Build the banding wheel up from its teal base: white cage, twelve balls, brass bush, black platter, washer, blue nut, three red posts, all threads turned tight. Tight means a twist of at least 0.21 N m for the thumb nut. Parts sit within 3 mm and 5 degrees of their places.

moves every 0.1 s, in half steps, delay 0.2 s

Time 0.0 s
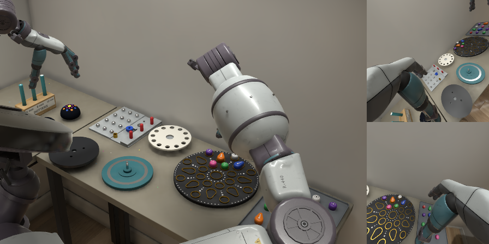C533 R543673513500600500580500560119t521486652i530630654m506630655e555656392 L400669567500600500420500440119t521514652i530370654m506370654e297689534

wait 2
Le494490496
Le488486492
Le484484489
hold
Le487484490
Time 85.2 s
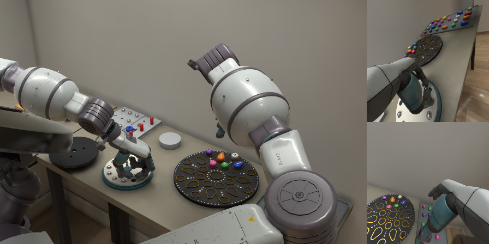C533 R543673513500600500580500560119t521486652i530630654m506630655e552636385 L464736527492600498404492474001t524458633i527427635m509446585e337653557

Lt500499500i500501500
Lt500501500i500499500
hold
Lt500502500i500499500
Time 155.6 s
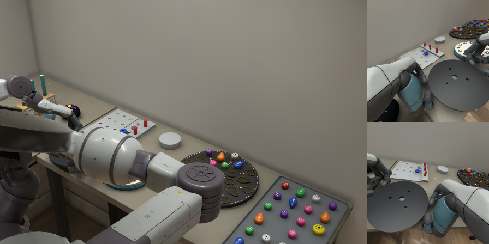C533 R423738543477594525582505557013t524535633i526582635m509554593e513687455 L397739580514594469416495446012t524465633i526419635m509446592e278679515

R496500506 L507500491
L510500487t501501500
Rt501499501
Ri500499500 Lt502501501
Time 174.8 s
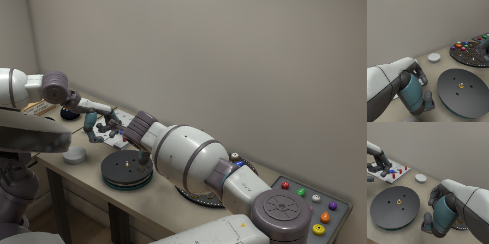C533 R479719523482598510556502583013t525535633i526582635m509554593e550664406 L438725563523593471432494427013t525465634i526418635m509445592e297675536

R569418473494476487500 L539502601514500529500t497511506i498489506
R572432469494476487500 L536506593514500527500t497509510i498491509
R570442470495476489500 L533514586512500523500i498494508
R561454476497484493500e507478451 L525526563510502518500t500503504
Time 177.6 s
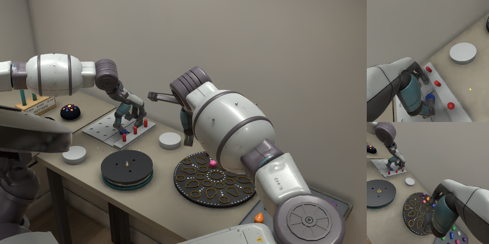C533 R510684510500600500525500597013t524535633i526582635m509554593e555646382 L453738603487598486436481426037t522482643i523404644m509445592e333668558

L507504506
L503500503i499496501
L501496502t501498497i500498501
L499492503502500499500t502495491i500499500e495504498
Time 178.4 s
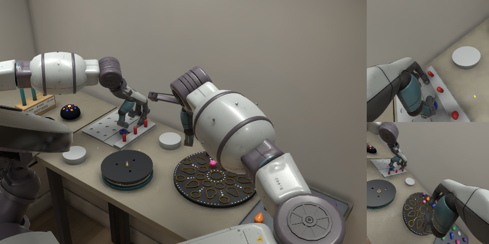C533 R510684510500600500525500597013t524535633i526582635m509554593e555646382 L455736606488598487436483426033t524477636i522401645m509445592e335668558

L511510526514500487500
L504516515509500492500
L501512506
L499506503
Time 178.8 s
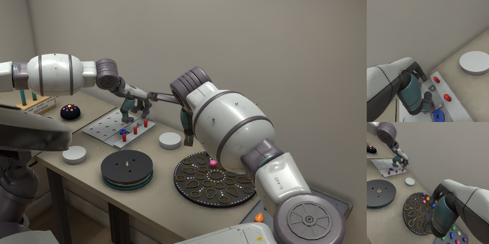C533 R510684510500600500525500597013t524535633i526582635m509554593e555646382 L458736612498600498435497424023t524467633i522402645m509445592e333669558

L500502500
hold
hold
hold
hold
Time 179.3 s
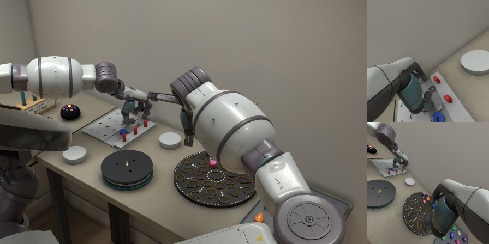C533 R510684510500600500525500597013t524535633i526582635m509554593e555646382 L459737613499600500434499424023t524467633i522402645m509445592e333670557

Lt500505500i500501500
Lt501502500i501504500m500500498
Lt500502500i501503495m500500501
Lt500498500i502505490
Li502506491
Li502509495
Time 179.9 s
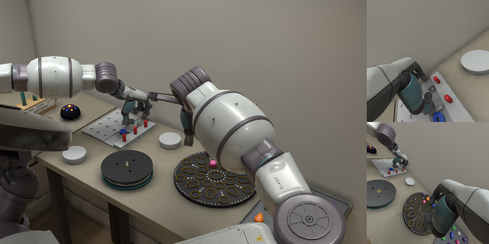C533 R510684510500600500525500597013t524535633i526582635m509554593e555646382 L459737613499600500434499424024t524470633i523405642m509445592e333670557

Li501510499
Li501507500
Lt500505500i500505500
Lt500503500i500501499m500500499
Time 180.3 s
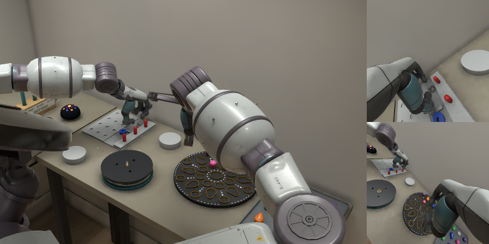C533 R510684510500600500525500597013t524535633i526582635m509554593e555646382 L459737613499600500434499424018t524468633i525414635m509445593e333670557

Lt501499500i501503499m500500497
Lt500498500i500502500m499500500
Lt500496500
Lt500495500
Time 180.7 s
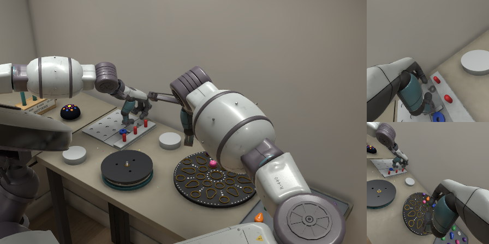C533 R510684510500600500525500597013t524535633i526582635m509554593e555646382 L459737613500600500434499424016t524469633i526419635m509445592e333670557

hold
Lt500499500
L502502499t500500499i500503499m501500499
L504508498500496500500t499500500i500501500m501500500
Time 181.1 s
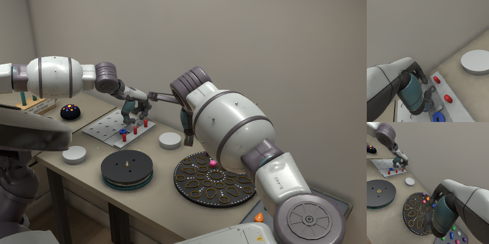C533 R510684510500600500525500597013t524535633i526582635m509554593e555646382 L459737613499600500434499424011t524465633i526420635m508445593e333670557

L506514498500494500500t500499500
L507520495500492500500t500497499i500502499m500500498
L507520495500490500500t500498500i500499500m499500500
L505518496500492500500
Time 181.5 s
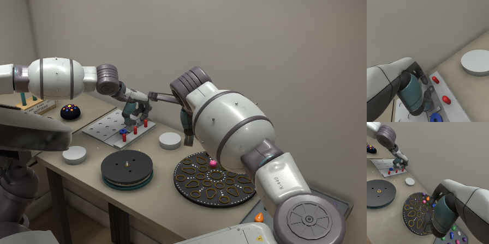C533 R510684510500600500525500597013t524535633i526582635m509554593e555646382 L459739613500600500437500422010t524464633i526421635m509445593e334670558

L502512499502496499500t500500501
L500508500500498500500m500500501
L500504500
L500504500
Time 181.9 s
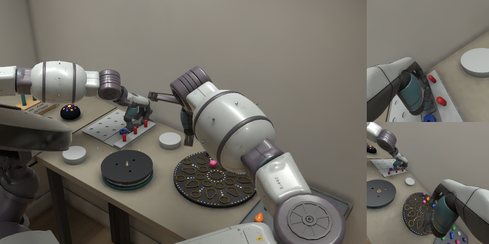C533 R510684510500600500525500597013t524535633i526582635m509554593e555646382 L460743612500600500441500419009t524462633i526421635m508445592e335670558

Lt500499500i500500501
Lt500496500i500504501
Lt500495500
Li500504501
Lt500501499i500500501
Lt500499498i500502499m500500498
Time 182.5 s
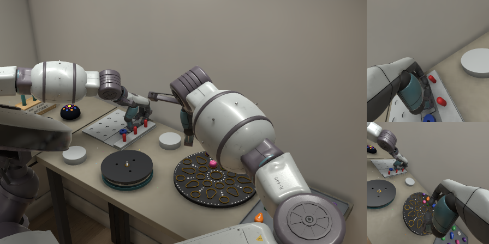C533 R510684510500600500525500597013t524535633i526582635m509554593e555646382 L460743612500600500441500419006t524461633i526423635m508446593e335670558

Lt501498498i501503498m500501496
L500502500t501497499
L500498500m500500496
L500492500m500500496
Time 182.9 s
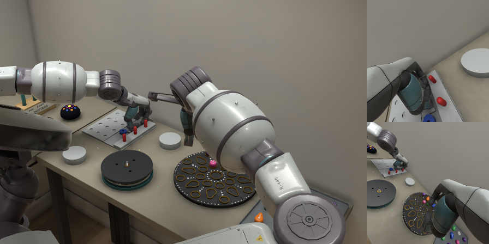C533 R510684510500600500525500597013t524535633i526582635m509554593e555646382 L460743612500600500441500419006t524461633i526424635m508446591e335670558

L500486500m501500496
L500476500m501500496
L499468498
L500456496500512500500m500500497
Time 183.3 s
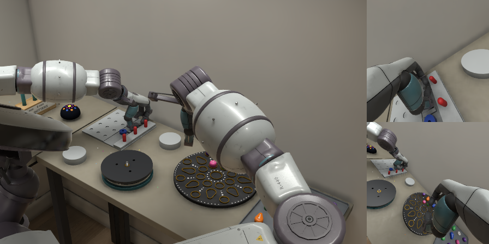C533 R510684510500600500525500597013t524535633i526582635m509554593e555646382 L460742612500600500441500419005t525461633i527424635m508446587e335670558

L501444491500528500500m500499497
L500448474500536500500
L498464455500538500500
L499482442500538500500
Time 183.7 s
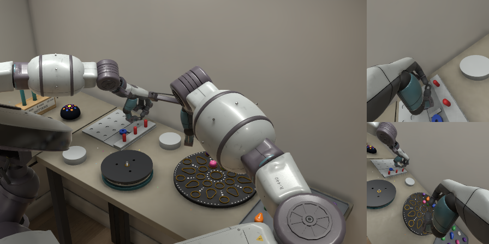C533 R510684510500600500525500597013t524535633i526582635m509554593e555646382 L460732611500600500433500426005t525461633i527424635m509446582e333668558

L498494435500540500500
L499502433498540501500
L498502434498538501500
L499500433497538499500
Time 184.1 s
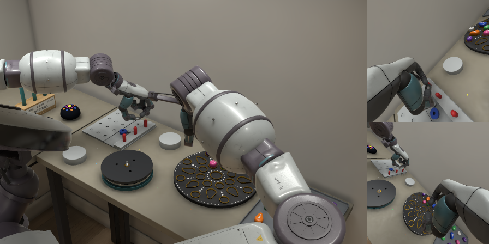C533 R510684510500600500525500597013t524535633i526582635m509554593e555646382 L460727599500600501415500448006t525461633i527424635m509445581e328668555

L499500433497538499500
L499502433498538501500
L500502435498538501500
L499502433498540501500
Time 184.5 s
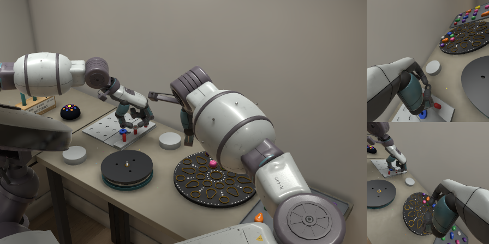C533 R510684510500600500525500597013t524535633i526582635m509554593e555646382 L460727585500600501403500475006t525461633i527424635m509445581e324668554

L498502434498540501500
L499502433498538501500e502508499
L499502433498538501500
L499502433496538502500
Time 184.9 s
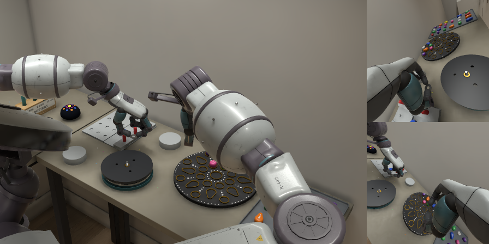C533 R510684510500600500525500597013t524535633i526582635m509554593e555646382 L460727570500600501400500504006t525461633i527424635m509445581e324668553

L500500435498538501500
L500502435498528501500
L500504439498514501500
L498506455498506501500
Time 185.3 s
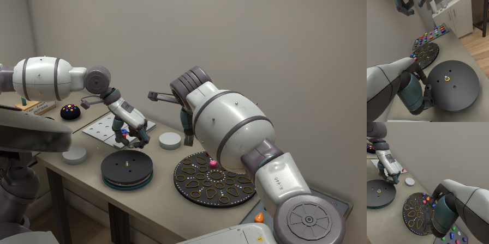C533 R510684510500600500525500597013t524535633i526582635m509554593e555646382 L460727556500600501405500532006t525461633i527424635m509445581e325669554

L499508472
L500506485
hold
hold
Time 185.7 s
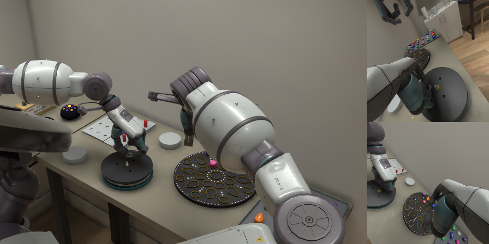C533 R510684510500600500525500597013t524535633i526582635m509554593e555646382 L460728546500600501408499539006t525461633i527424635m509445581e325669554

hold
L497502497
L495502493
L496502491
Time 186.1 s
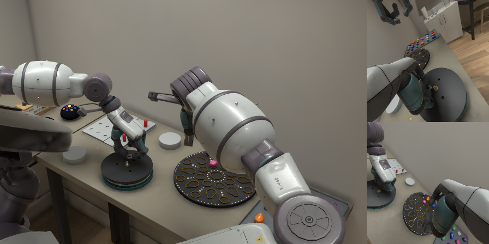C533 R510684510500600500525500597013t524535633i526582635m509554593e555646382 L460728545500600500408500539006t525461633i527424635m509445581e325669554

L495502489
L493502490
L494502492
L496502491
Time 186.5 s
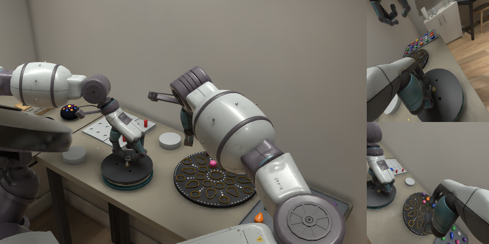C533 R510684510500600500525500597013t524535633i526582635m509554593e555646382 L459729543500600500408500539006t525461633i527424635m509445581e324669554

L498502494
L499504498
L500508500
L500512500
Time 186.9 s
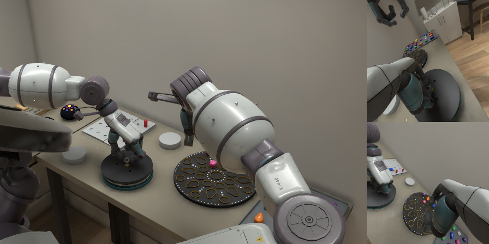C533 R510684510500600500525500597013t524535633i526582635m509554593e555646382 L458729541500600500408500539006t525461633i527424635m509445581e323669553

L500512500
L499512498
L499512498
L500510500
